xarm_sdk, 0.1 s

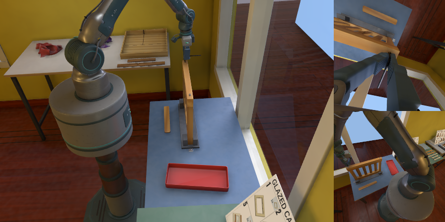R 478 383 366, 1 2 -100, -5 100 2, 4. Camera 382 -1001 1119, -2 77 -64, 100 -2 -6
arm.set_servo_cartesian([478.3, 382.9, 366.3, 178.7, 0.8, -176.9])
arm.set_gripper_position(37)

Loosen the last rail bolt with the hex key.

arm.set_servo_cartesian([478.4, 383.4, 364.3, 178.8, 0.7, -176.4])
arm.set_gripper_position(1)
